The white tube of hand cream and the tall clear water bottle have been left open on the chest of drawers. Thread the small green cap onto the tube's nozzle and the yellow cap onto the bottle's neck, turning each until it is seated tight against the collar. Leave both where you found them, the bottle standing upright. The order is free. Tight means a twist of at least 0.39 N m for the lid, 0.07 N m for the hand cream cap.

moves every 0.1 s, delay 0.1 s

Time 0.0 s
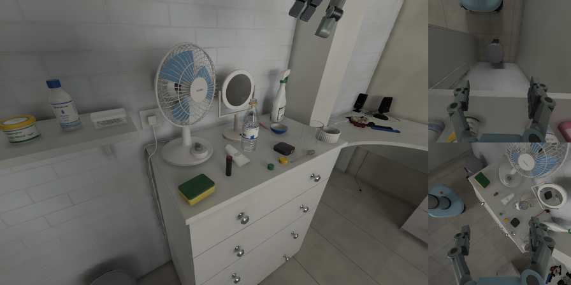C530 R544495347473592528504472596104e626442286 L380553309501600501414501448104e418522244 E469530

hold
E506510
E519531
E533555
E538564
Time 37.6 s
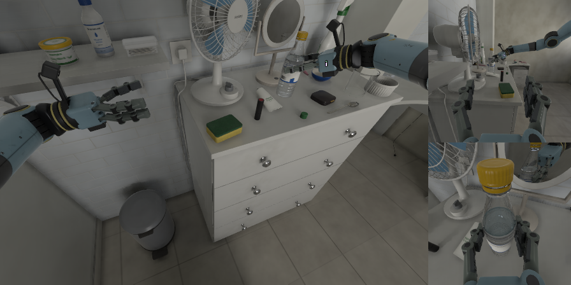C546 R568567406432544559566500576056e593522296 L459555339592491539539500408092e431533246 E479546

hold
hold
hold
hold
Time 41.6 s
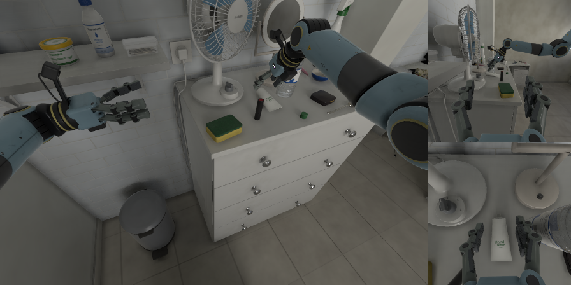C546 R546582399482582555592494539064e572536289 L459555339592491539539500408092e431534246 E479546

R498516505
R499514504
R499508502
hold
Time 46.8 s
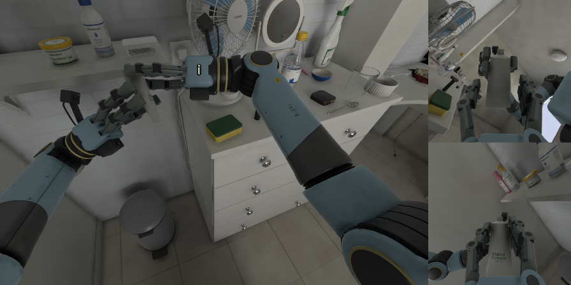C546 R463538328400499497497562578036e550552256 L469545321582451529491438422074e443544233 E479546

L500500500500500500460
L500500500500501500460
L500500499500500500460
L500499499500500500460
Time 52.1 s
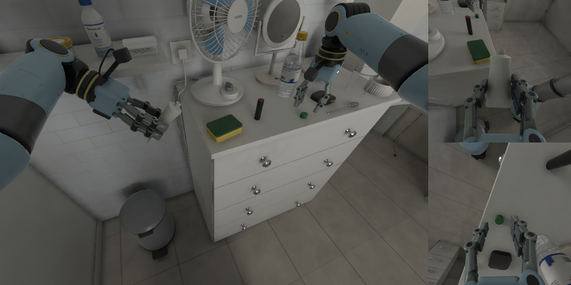C546 R575583369499600500427500568046e587531290 L470569329579561497508486401045e443529253 E479546

hold
hold
hold
R501510500
R503520500
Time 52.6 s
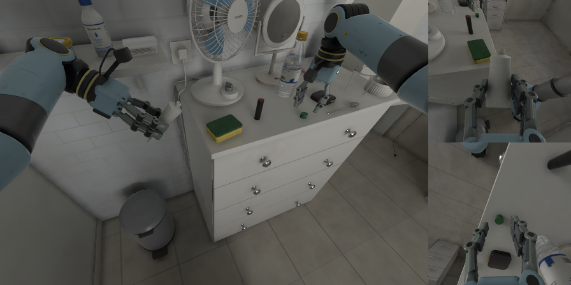C546 R575583369500600500427500568046e587531290 L470569329579561497508486401045e443529253 E479546

R502522499
R501517500
R500510500
R500503499
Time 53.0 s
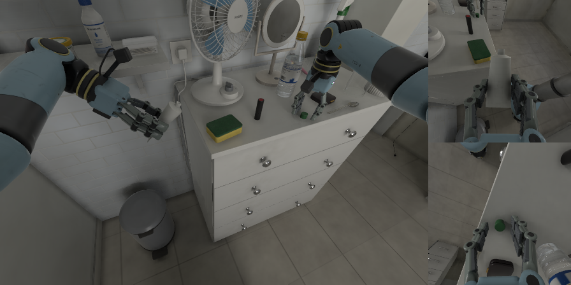C546 R576592370500600500427500568046e585532290 L470569329579561497508486401045e443529253 E479546

hold
hold
hold
R500499500500500500460
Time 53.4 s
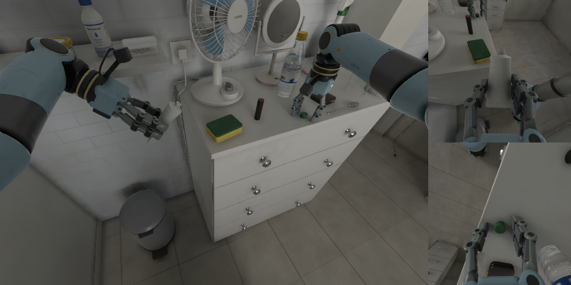C546 R576592369500600500427500568046e585532290 L470569329579561497508486401045e443529253 E479546

R500499500500500500460
R500499500500500500460
R500500500500500500467
hold
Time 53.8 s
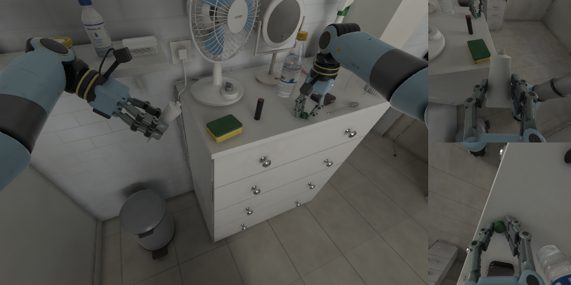C546 R576592370500600500427500568021e585532290 L470569329579561497508486401045e443529253 E479546

R500500499
hold
hold
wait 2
R500491500
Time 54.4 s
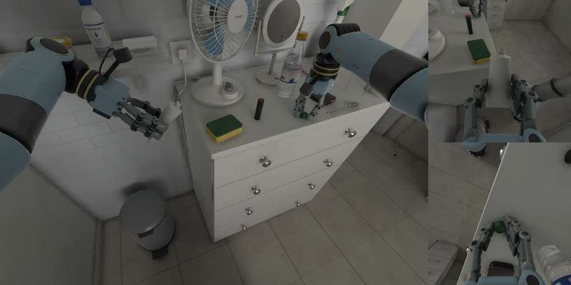C546 R576592369500600500427500568020e585532290 L470569329579561497508486401045e443529253 E479546

R498481499501499501500
R489472495502496505500
R479469491503493510500
R471468488504491513500
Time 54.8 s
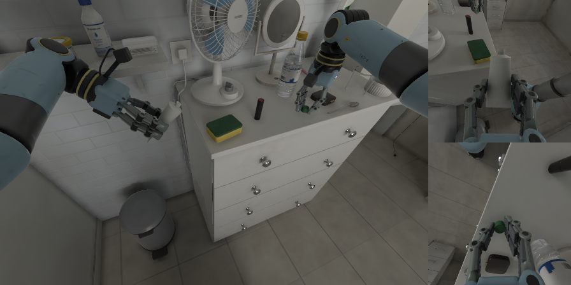C546 R571582368493600503424493564020e590532287 L470569329579561497508485401045e443529253 E479546

R467469486504490515500
R464471485504488516500
R462472484505488516500
R458474483505488516500
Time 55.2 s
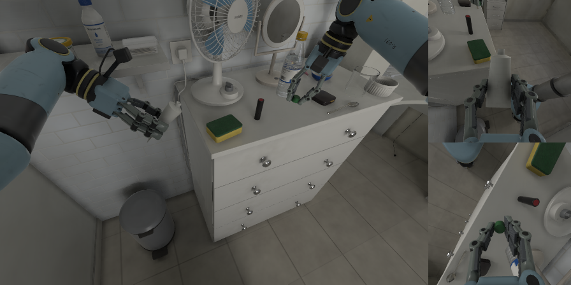C546 R557569361472596507418472550020e596533283 L470569329579561497508485401045e443529253 E479546

R455475482504487516500
R454477482504486515500
R453478482505486513500
R452480480505485512500
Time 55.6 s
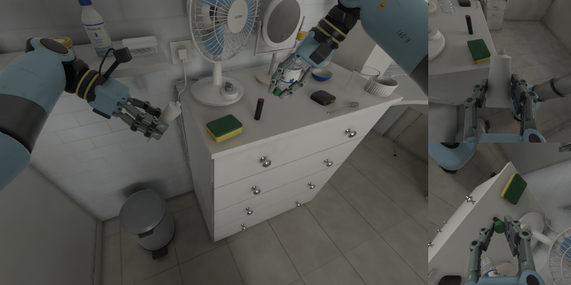C546 R538560354452587506418452531020e595535280 L470569329579561497508485401045e443529253 E479546

R452481479505484511500
R451482479505483510500
R450483479506482508500
R449485479506482507500
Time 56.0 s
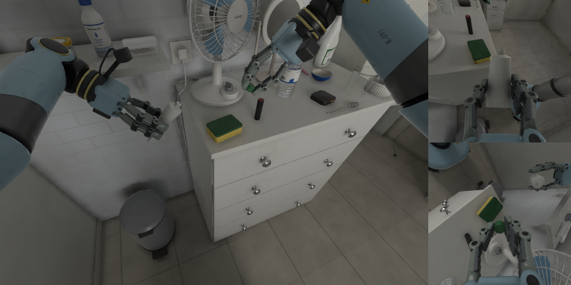C546 R517552345440580499420440506020e582541279 L470569329579561497508486401045e443529253 E479546

R449488479505482507500
R450493480506482506500
R452498481506483506500
R459500484505486505500
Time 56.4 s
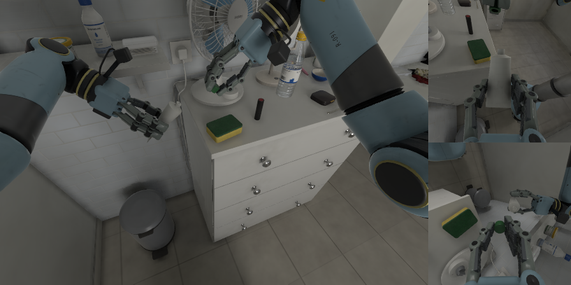C546 R496550336434574489428433480020e561545277 L470569329579561497508485401045e443529253 E479546

R470501488504489504500
R484501493502494502500
hold
hold
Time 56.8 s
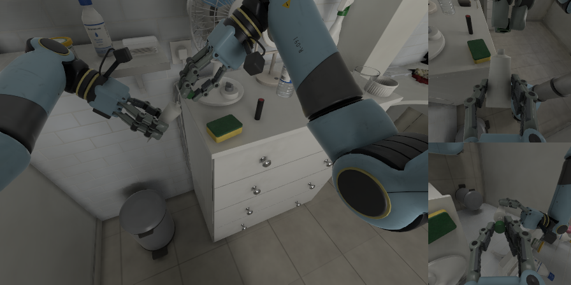C546 R487550333433573485433432471020e552545275 L470569329579561497508486401045e444529253 E479546

hold
R496503500
R492506499
R491508498
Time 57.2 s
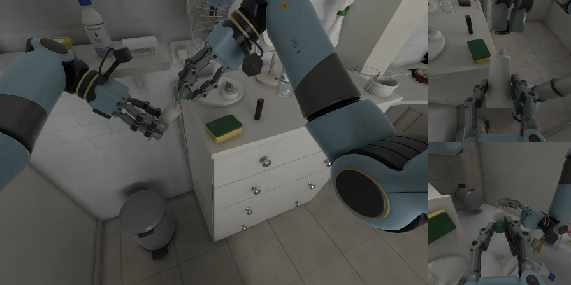C546 R486551333433573485433432471020e551545275 L470569329579561497508486401045e443529253 E479546

R492507498
R496504499
hold
R500500500
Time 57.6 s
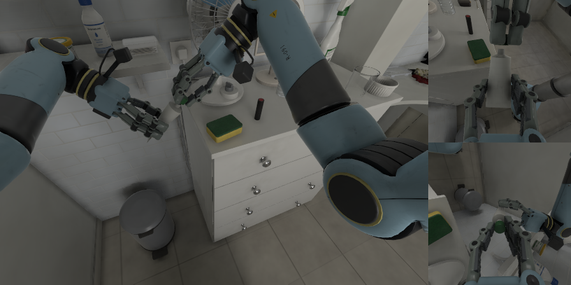C546 R483554333433573485433432471020e549546274 L470569329579561497508486401045e443529253 E479546

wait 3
R500500500
R499501500
R498502499
R497503499
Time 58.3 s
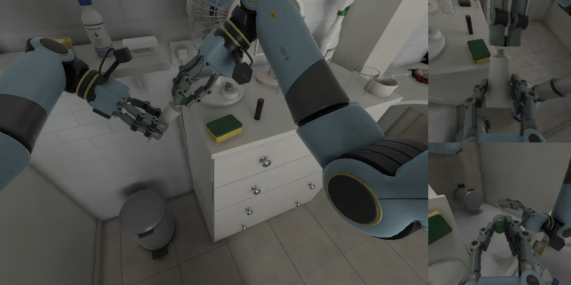C546 R483554333433573485433432471020e548546273 L470569329579561497508486401045e443529253 E479546

R497503498
R497503498
R497503499
R498502499
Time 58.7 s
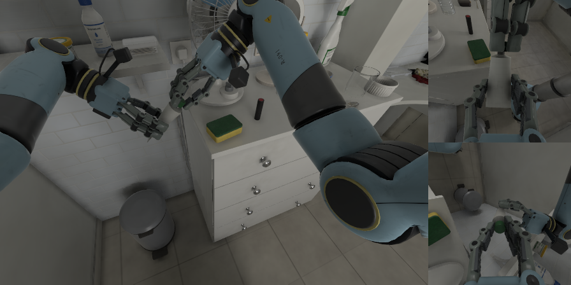C546 R481556333433572485433432471020e547546273 L470569329579561497508486401045e443529253 E479546

R499501499500499500500
hold
R500500500500500500500
R500500500497503499500
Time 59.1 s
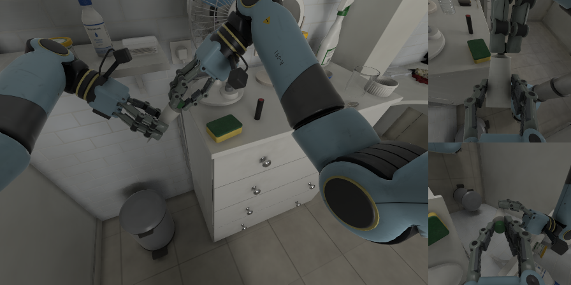C546 R481556333433572484433431471020e547546273 L470569329579561497508485401045e443529253 E479546

R500500500485516496500
R499500499471531493500
R499501499464539492500
R499501500463540491500
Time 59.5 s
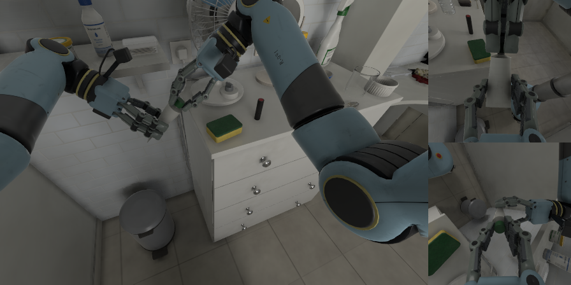C546 R481556332433572484426436523020e547546273 L470569329579561497508485401045e443529253 E479546

R499500500463540491500
R499500501463540491500
R499501500463540491500
R500501500463540491500
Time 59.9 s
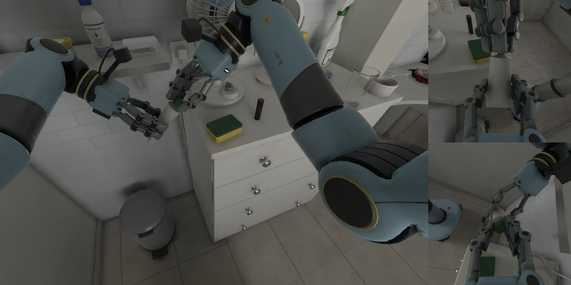C546 R481556333433572484454476586020e547546273 L470569329579561497508485401045e443529253 E479546

R500501500463540491500
R500501501463540491500
R500501501463540491500
R500501501463540491500
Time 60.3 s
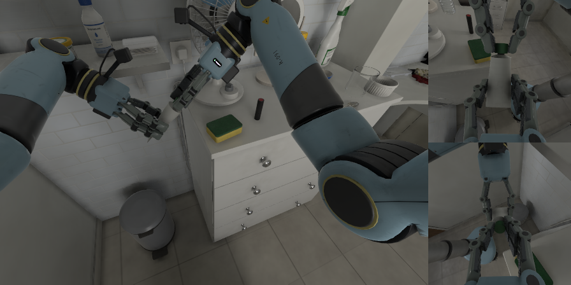C546 R481556333433572484511532594020e547546273 L470569329579561498508485401045e443529253 E479546

R500501501463540491500
R501501501463540490500
R501501500463540490500
R501501500463540490500
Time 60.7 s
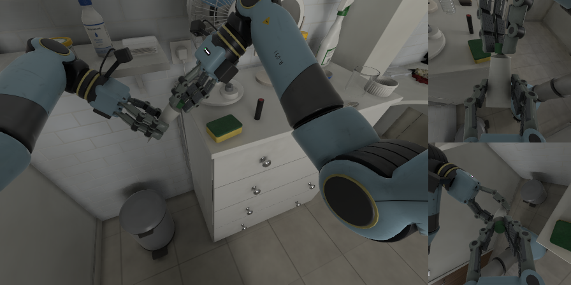C546 R481556333432572483560567543020e547546273 L470569329579561497508485401045e444529253 E479546

R501501500463540490500
R501501500463540490500
R501501500463540490500
R501501500464539490500
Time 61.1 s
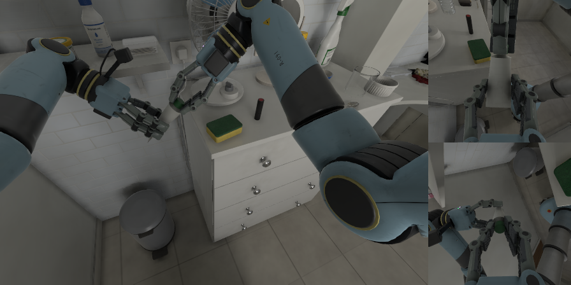C546 R481556333432572484572560464020e547546273 L471569329579561497508485401045e444529253 E479546

R501501500466536491500
R500501500469533492500
R501501499471531492500
R501501499472530492500
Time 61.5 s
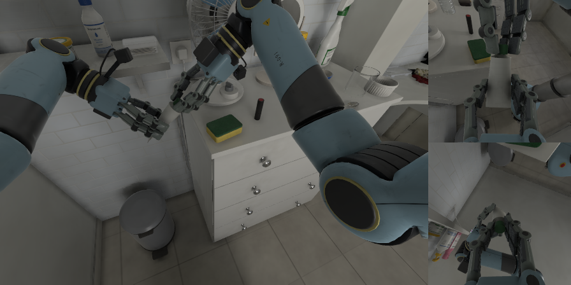C546 R481556333432572485544523413020e547546272 L470569329579561497508485401045e443529253 E479546

R500501499471530493500
R500500500471530493500
R500500500471531493500
R500500500471531493500
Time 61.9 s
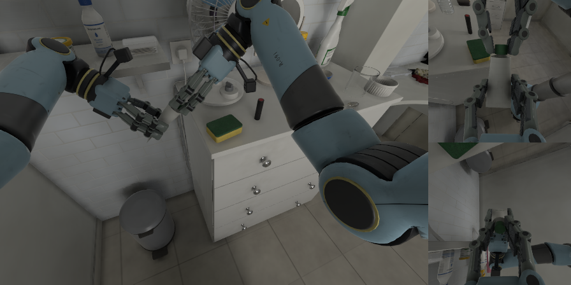C546 R481556332433572484502481402022e547546272 L470569329579561496507485401045e443528254 E479546

R500500499471531493500
R500499499473529494500
R500499500483519496500
R500500500493507498500
